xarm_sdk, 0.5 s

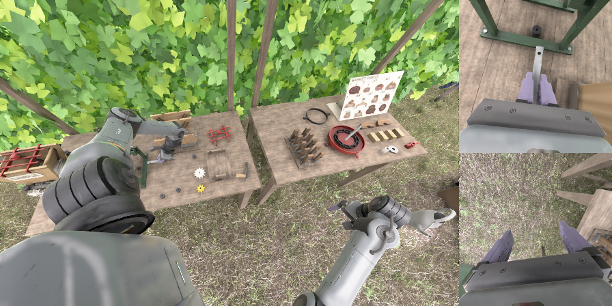R 628 -132 223, 0 0 -100, 0 100 0, 94. L 65 669 41, -60 23 -77, 36 93 0, 15. Base. Head 57 60. Camera 196 56 904, 27 42 -87, 84 -54 0
right.set_servo_cartesian([627.6, -131.9, 223.4, 180.0, 0.0, -180.0])
right.set_gripper_position(850)
left.set_servo_cartesian([65.4, 668.6, 41.2, 179.8, -39.9, 159.2])
left.set_gripper_position(133)
base.move(0.0, 0.0, 0.0)
head.move(57.3, 60.2)

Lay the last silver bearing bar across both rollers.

right.set_servo_cartesian([627.5, -132.0, 223.3, 180.0, 0.0, -180.0])
left.set_servo_cartesian([57.2, 674.9, 124.6, 180.1, -40.0, 159.2])
left.set_gripper_position(0)
head.move(57.2, 60.2)
